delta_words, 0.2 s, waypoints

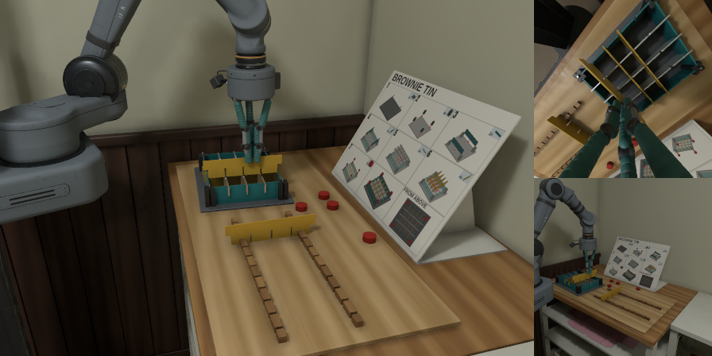R -34 363 931, 0 100 0, -20 0 98, 7. Base. Camera 470, 0 41 91, 100 0 0

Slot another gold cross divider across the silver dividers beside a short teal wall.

R down 1 tipaway 0 close 7
